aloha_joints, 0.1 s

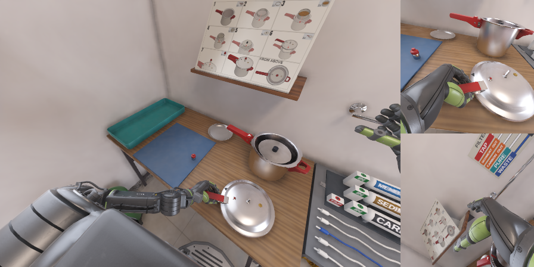R joints 16 27 10 143 32 -54 102, 457 -204 474, 59 79 16, 79 -61 10, 96, tips 15 -12 123, 21 106 124, 4 106 125, -13 107 122, -28 104 102. L joints 3 50 -57 126 -14 -41 113, 334 75 34, 14 -69 -71, -98 -20 0, 21, tips 15 -31 123, 21 -67 125, 4 -68 125, -13 -61 121, -27 -63 109. Torso joints 452. Base. Head 26 44. Camera 95 36 646, 65 32 -69, 44 -90 0
[0.054, 0.873, -0.995, 2.201, -0.252, -0.711, 1.966, 0.22, 0.015, -0.031, 0.123, 0.021, -0.067, 0.125, 0.004, -0.068, 0.125, -0.013, -0.061, 0.121, -0.027, -0.063, 0.109, 0.272, 0.463, 0.170, 2.491, 0.564, -0.943, 1.774, 1.00, 0.015, -0.012, 0.123, 0.021, 0.106, 0.124, 0.004, 0.106, 0.125, -0.013, 0.107, 0.122, -0.028, 0.104, 0.102, 0.452, 0.000, 0.000, 0.000, 0.451, 0.762]

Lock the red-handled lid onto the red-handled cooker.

[0.062, 0.882, -0.995, 2.224, -0.235, -0.727, 1.958, 0.07, 0.023, -0.080, 0.091, 0.020, -0.034, 0.110, 0.005, -0.048, 0.117, -0.013, -0.062, 0.121, -0.027, -0.063, 0.109, 0.272, 0.463, 0.170, 2.491, 0.564, -0.943, 1.774, 1.00, 0.015, -0.012, 0.123, 0.021, 0.106, 0.124, 0.004, 0.106, 0.125, -0.013, 0.107, 0.122, -0.028, 0.104, 0.102, 0.452, 0.000, 0.000, 0.000, 0.451, 0.762]
